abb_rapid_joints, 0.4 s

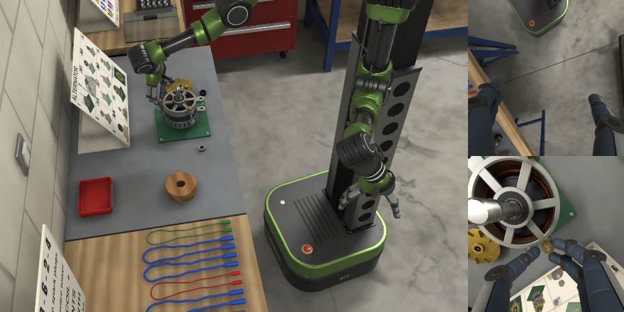R joints 3 35 41 -28 -100 -47, 608 -295 136, 4 3 -100, 70 71 5, 14, tips 0 -17 147, 12 18 148, -12 10 147. L joints 52 -14 124 -42 -106 -101, 199 479 257, 0 0 -100, -81 59 0, 126, tips 0 75 145, 12 -74 147, -12 -74 147. Torso joints 832. Base. Camera 797 1129 1439, -20 -62 -76, -94 34 -3
T_ROB_R: MoveAbsJ [2.9,34.8,40.6,-27.8,-100.4,-47.0], vmax, fine, tool0;
T_ROB_R: g_MoveTo 14.4;
T_ROB_R: Set_thumb [0.0,-17.5,146.8];
T_ROB_R: Set_index [11.5,17.7,147.7];
T_ROB_R: Set_middle [-11.5,10.4,146.8];
T_ROB_L: MoveAbsJ [51.8,-14.5,124.1,-41.7,-106.2,-101.2], vmax, fine, tool0;
T_ROB_L: g_MoveTo 126.1;
T_ROB_L: Set_thumb [0.0,75.2,145.4];
T_ROB_L: Set_index [11.5,-74.1,146.5];
T_ROB_L: Set_middle [-11.5,-74.1,146.5];
Set_torso [831.7];
Set_base [0.0,0.0,0.0];

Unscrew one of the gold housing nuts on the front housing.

T_ROB_R: MoveAbsJ [1.3,24.2,58.1,-37.4,-80.9,-88.9], vmax, fine, tool0;
T_ROB_R: g_MoveTo 0.0;
T_ROB_R: Set_thumb [0.0,-9.5,143.6];
T_ROB_R: Set_index [11.5,11.5,145.6];
T_ROB_R: Set_middle [-11.5,5.1,145.4];
T_ROB_L: MoveAbsJ [51.7,-14.5,124.1,-41.8,-106.2,-101.2], vmax, fine, tool0;
Set_base [-0.1,0.2,0.0];
